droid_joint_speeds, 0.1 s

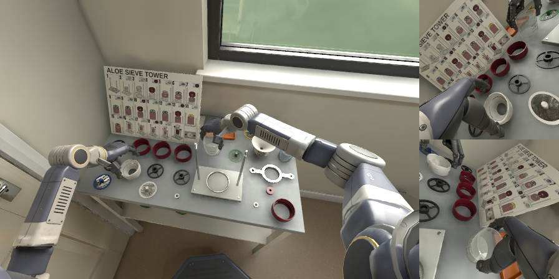R joints 31 61 -87 70 65 -45 -6, 582 -60 62, 0 0 -100, 71 71 0, 71, tips 15 5 125, 24 91 126, 6 91 125, -10 40 64, -21 39 58. L joints 72 35 -74 92 46 -65 -21, 503 275 63, 0 1 -100, -91 42 0, 92, tips 15 6 125, 24 -100 125, 6 -100 125, -10 -40 66, -22 -39 59. Torso joints 608. Base. Head -5 52. Camera 109 -6 683, 62 -6 -79, -9 -100 0

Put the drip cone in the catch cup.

[0.01, 0.04, 0.02, 0.07, -0.05, -0.06, 0.12, 0.42, 0.000, 0.000, 0.000, 0.000, 0.000, 0.000, 0.000, 0.000, 0.000, 0.000, 0.000, -0.018, 0.004, 0.005, -0.011, 0.00, 0.00, 0.00, 0.00, 0.00, 0.00, 0.00, 0.05, 0.000, 0.000, 0.000, 0.000, 0.000, 0.000, 0.000, 0.000, 0.000, 0.000, 0.000, 0.000, 0.000, 0.000, 0.000, 0.000, 0.000, 0.000, 0.00, 0.00, 0.00]
